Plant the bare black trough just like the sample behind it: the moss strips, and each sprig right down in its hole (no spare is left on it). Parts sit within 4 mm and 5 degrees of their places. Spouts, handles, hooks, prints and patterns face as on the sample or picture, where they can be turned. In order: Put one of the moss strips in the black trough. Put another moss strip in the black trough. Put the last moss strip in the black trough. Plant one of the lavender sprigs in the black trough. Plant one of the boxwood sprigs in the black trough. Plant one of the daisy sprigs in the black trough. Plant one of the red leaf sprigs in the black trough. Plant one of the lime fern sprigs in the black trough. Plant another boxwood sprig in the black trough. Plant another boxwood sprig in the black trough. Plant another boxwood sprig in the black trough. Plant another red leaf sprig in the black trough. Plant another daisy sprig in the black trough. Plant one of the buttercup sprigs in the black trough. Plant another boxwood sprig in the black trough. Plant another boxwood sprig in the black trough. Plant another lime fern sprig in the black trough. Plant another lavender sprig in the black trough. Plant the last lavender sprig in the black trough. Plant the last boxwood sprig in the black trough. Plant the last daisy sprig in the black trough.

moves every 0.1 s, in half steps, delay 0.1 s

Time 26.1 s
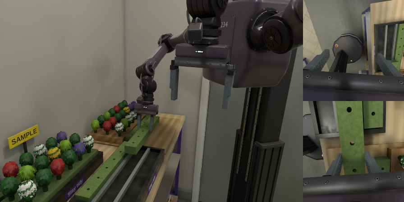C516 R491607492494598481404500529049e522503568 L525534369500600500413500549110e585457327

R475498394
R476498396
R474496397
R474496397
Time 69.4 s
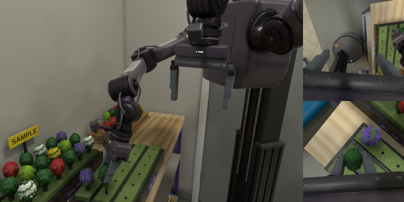C516 R463603393466592482452500588036e491520480 L525534369500600500413500549110e585457327

R503524503
R503526503
R503524503
R501520504
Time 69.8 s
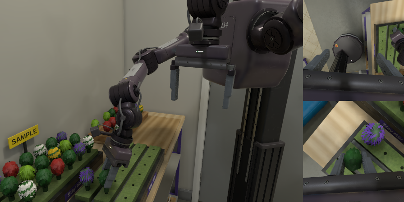C516 R463608393466592482452500588036e492522479 L525534369500600500413500549110e585457327

R503514503
R503506503
R503506503
hold
R501498502500500500500
hold
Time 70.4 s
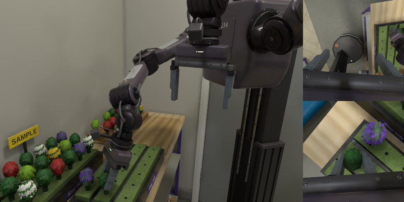C516 R463609393466592481452500588036e493523479 L525534369500600500413500549110e585457327

hold
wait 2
R503498503500500500526
hold
hold
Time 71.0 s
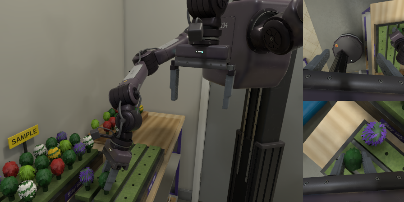C516 R463609393466592482452500588036e493523479 L525534368500600500413500549110e585457327

hold
hold
hold
hold
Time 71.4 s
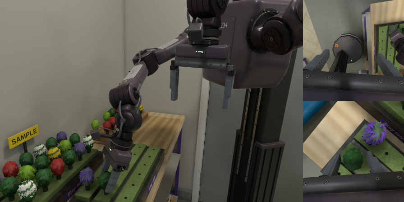C516 R463609393466592482452500588062e493523479 L525534368500600500413500549110e585457327

hold
R501492502
R501468504
R502442506
R501418510
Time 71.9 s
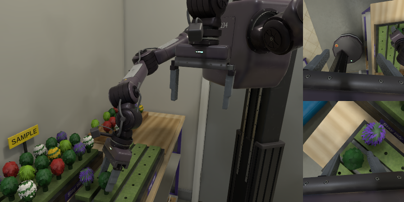C516 R463606393466592482452500588062e492522479 L525534368500600500413500549110e585457327

R502410525e480466520
R497430558e476474551
R495460589e478488582
R495486606e485498596
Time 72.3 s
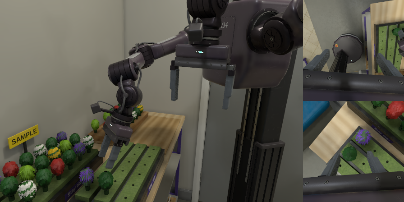C516 R463589399466592481452500588062e488516487 L525534368500600500413500549110e585457327

R496498608e495502599
R498506607e503502599
R497510605e510498600
R497512605e516496600
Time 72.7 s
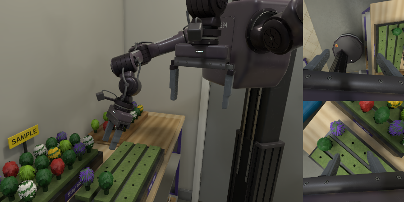C516 R461588422466592481452500588062e486516509 L525534369500600500413500549110e585457327

R496510608e525494599
R496508608e533492599
R495508606e538484595
R497510605
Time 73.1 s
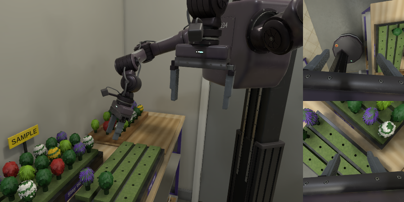C516 R460590443466592482452500588062e492514532 L525534369500600500413500549110e585457327

R495510606
R495508606
R497510605
R497510605
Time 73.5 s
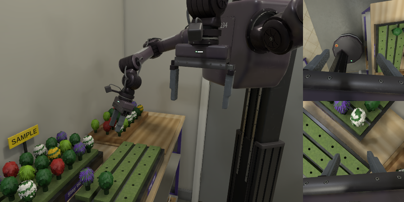C516 R459593469466592482452500588062e503510552 L525534369500600500413500549110e585457327

R497510605
R494508604500502500500
R496510603
R496512603
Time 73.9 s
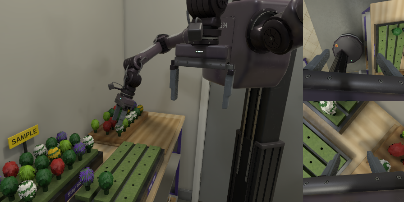C516 R458595492466592482452500588062e517503565 L525534369500600500413500549110e585457327

R497516594
R499522570
R500524542
R500514519
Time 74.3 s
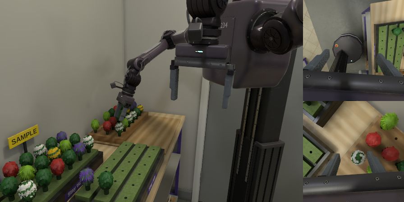C516 R457599512466592482452500588062e527498571 L525534369500600500413500549110e585457327

hold
hold
hold
hold
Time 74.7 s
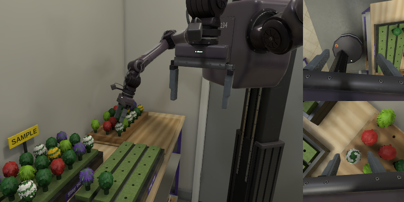C516 R456601514466592482453500588062e528498572 L525534369500600500413500549110e585457327

hold
hold
R501498497
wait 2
R502520499
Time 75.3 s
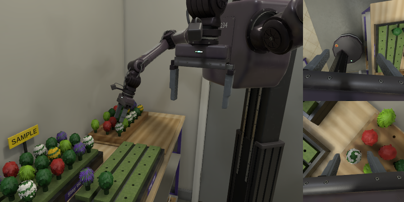C516 R457601514466592482453500588062e527498571 L525534369500600500413500549110e585457327

R503542497
R504552499
R502552499e478520486
R502546499e478516486
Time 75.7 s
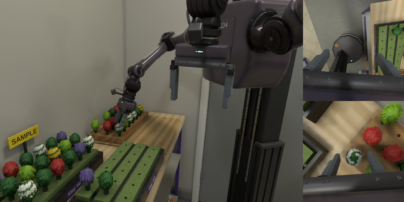C516 R457608514466592482453500588062e525501570 L525534369500600500413500549110e585457327

R502534499
R502518499
hold
hold
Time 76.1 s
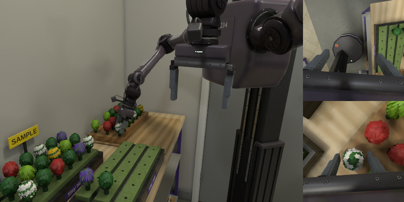C516 R456617514466592482453500588062e522504568 L525534369500600500413500549110e585457327

hold
R502498499500500500472
hold
hold
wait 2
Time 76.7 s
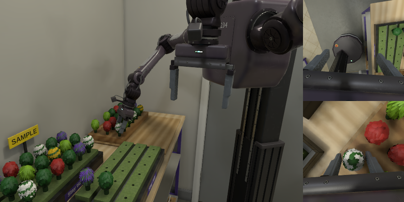C516 R456617514466592482453500588048e522504568 L525534369500600500413500549110e585457327

hold
R502482499
R502452499500500500492
R504426494
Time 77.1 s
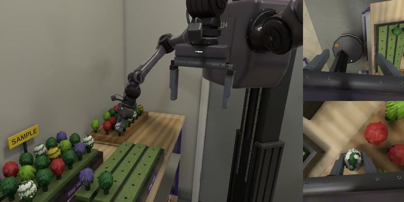C516 R456614514466592482452500588037e522504568 L525534369500600500413500549110e585457327

R505408485
R509414461
R514440427
R518468402500500500507
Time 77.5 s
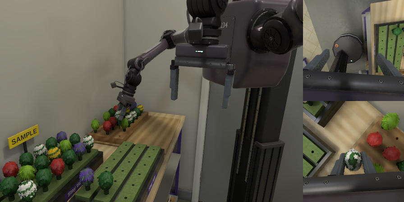C516 R458596508466592482453500588036e527498571 L525534369500600500413500549110e585457327

R519484391
R519494391
R521498393e432536446
R523500392e429532436
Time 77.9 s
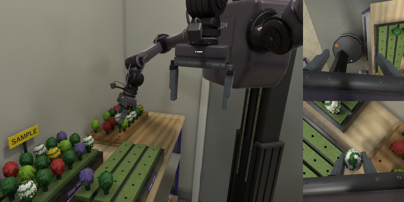C516 R461593484466592482453500588036e516504564 L524534369500600500413500549110e585457327

R521498393
R521500393
R521500393
R520500395e446530402
